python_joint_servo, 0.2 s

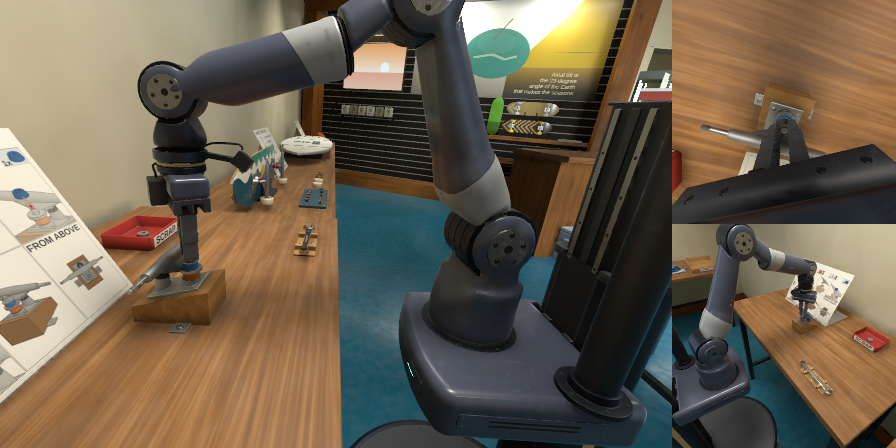R joints -7 33 76 0 72 153, 538 59 108, 0 0 -100, -57 82 0, 13. Torso joints 449. Base. Camera 319 515 323, -1 -95 -33, -100 -2 7
arm.servo_j([-0.124, 0.573, 1.320, -0.003, 1.250, 2.664])
arm.gripper.move(0.013)
torso.move(0.449)
base.move(0.000, 0.000, 0.000)

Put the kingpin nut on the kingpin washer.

arm.servo_j([-0.125, 0.573, 1.318, -0.002, 1.252, 2.706])
arm.gripper.move(0.000)
